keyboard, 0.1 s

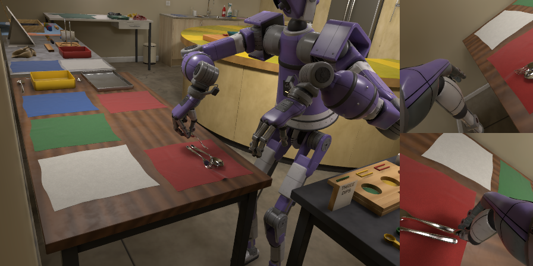R -5 474 1031, 23 97 8, -92 24 -30, 0, tips 15 36 124, 24 49 125, 7 53 125, -10 41 59. L 221 376 777, 0 100 0, 86 0 52, 96, tips 15 12 123, 21 -106 124, 4 -106 125, -13 -107 122. Base. Camera 1409, 3 41 91, 100 -8 0

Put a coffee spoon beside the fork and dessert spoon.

R> d4 f5 s6
